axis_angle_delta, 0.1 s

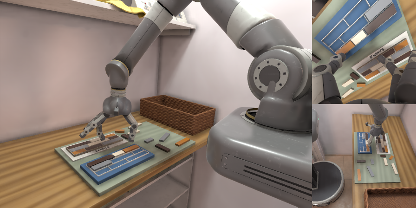R 596 -2 87, 4 3 -100, 75 66 5, 94, tips 0 -66 176, 30 125 157, 0 52 178, -30 124 157. Base. Camera 40 512 441, 55 -79 -27, -81 -59 6

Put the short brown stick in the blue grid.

position: 2.0 -3.8 -0.1; rotation: 0.02 -0.03 -1.00 13.0; gripper: 7.5; thumb: 0.0 0.9 0.0; index: 0.0 0.0 0.0; middle: 0.0 -1.2 -1.0; ring: 0.0 0.0 0.0
base: 0.0 0.0 0.0
